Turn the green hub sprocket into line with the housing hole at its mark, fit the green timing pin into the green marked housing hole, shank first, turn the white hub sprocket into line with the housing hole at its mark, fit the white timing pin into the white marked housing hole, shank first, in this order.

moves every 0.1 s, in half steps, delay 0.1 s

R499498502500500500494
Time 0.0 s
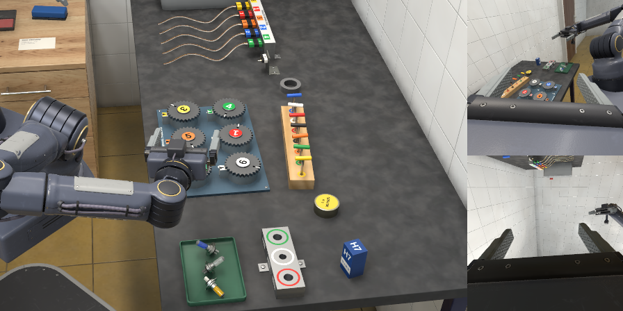C539 R485745564514507599401508513110e401725497 L418727682562507422424528442110e332681686

R501502508495500496500
R503506518488500492500 L497498500
R505514536478498483500 L497498500
R509520553467498477500
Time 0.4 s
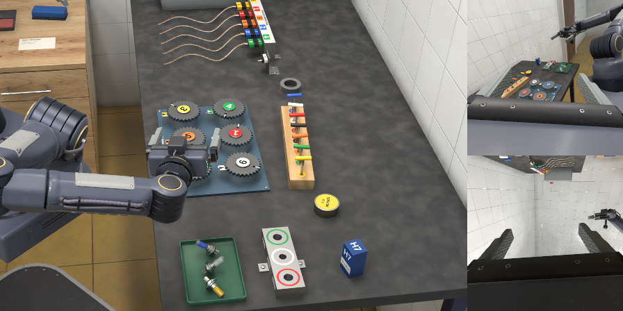C539 R485746567514512598402513512108e401724497 L418727682562507422424528442110e332681686

R514526573455494469500
R517530584448492462500
R519534591443486459500e551426536
R521536595437482456500e564414551
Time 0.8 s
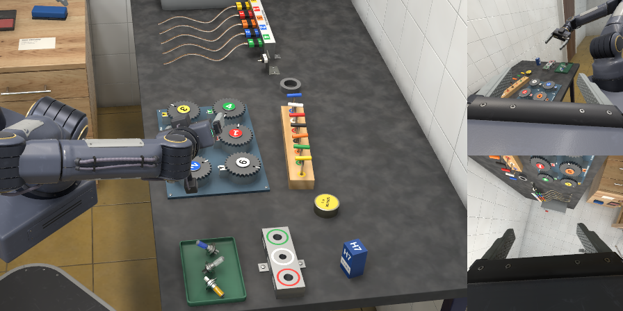C539 R489752582515540590407538499104e407714501 L419727682562507422424528442110e332681686

R519534594439476457500
R519534594440472459500
R521534592443466461500
R519532591445462463500
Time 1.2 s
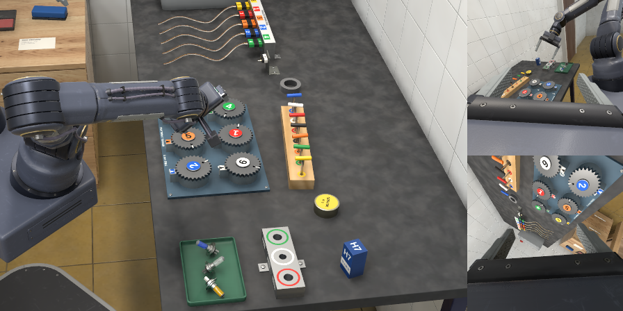C539 R493760602517571569426555462104e422694515 L419727682562507422424528442110e332681686

R519530588447458467500
R517528584451458471500
R518526580456456475500
R517524575460454479500e507460687
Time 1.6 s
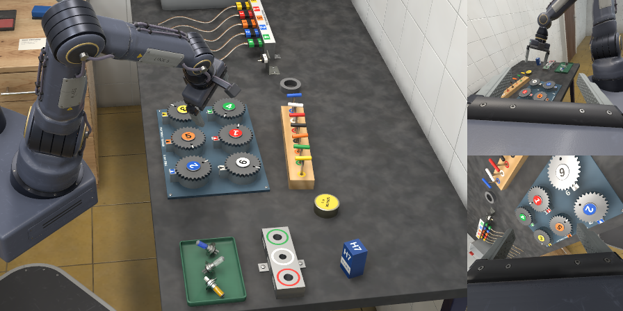C539 R497766620518588544455547424104e436677545 L419728683562507422424528442110e332681686

R518526580460450479500e508482677
R517530581462446483500
R516532591461438487500
R517534590465436491500 L498500499
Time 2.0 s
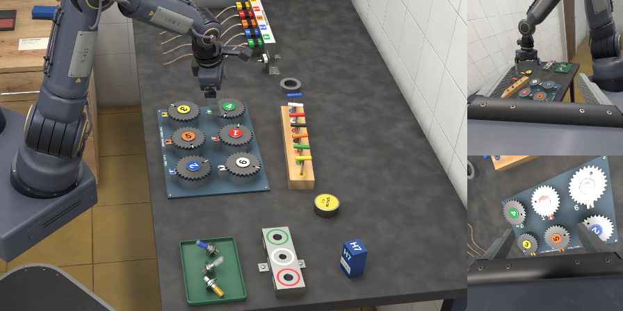C539 R502772638517596523495524403104e438672583 L418727683562507422424528442110e332681686

R517538590468434494500
R514540587472434499500
R514542584476434503500
R514544578481434507500
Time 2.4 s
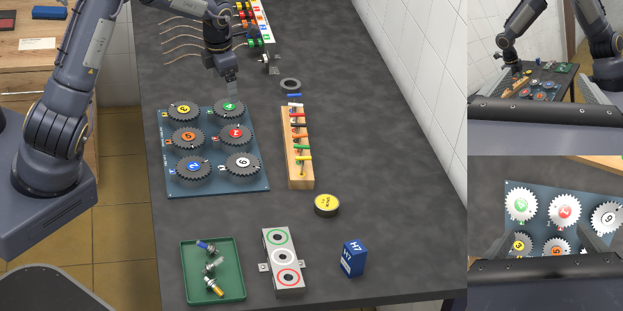C539 R505781657512599507541502409104e445680607 L418728683562507422424528442110e332681685

R511548573485436511500
R507550559491446513500
R506548542495458512500
R505540525499476507500
